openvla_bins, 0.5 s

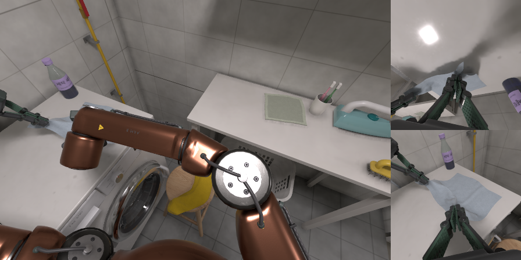R -384 23 635, -48 -9 87, 78 -51 37, 1. L -588 -34 675, 40 36 84, -40 -76 51, 2. Camera 1476, 0 -60 -80

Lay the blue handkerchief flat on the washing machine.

119 177 146 123 127 125 0 119 176 146 121 130 128 9
